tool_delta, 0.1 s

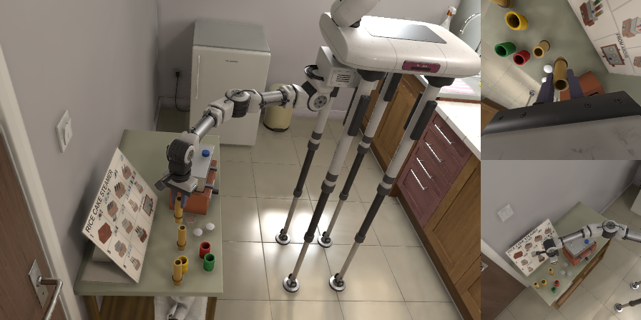R -101 934 899, -1 100 -1, -90 0 44, 25. Base. Camera 1113, 8 62 78, 99 -12 0

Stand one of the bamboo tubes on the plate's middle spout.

R481508439500500500499 B500500500
